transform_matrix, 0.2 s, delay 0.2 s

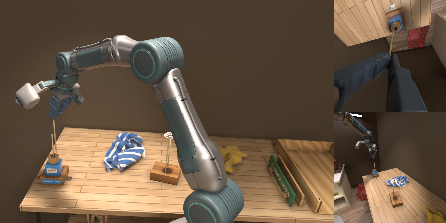R 462 546 301, 22 36 -91, -83 56 3, 3. Base. Camera -590 187 853, 90 -6 -44, -2 -100 8
matrix: -0.522 -0.825 0.216 0.462 -0.742 0.564 0.363 0.546 -0.421 0.029 -0.906 0.301; gripper: 0.003
base: 0.000 0.000 0.000

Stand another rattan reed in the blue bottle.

matrix: -0.554 -0.801 0.227 0.457 -0.715 0.598 0.362 0.554 -0.425 0.038 -0.904 0.277; gripper: 0.000
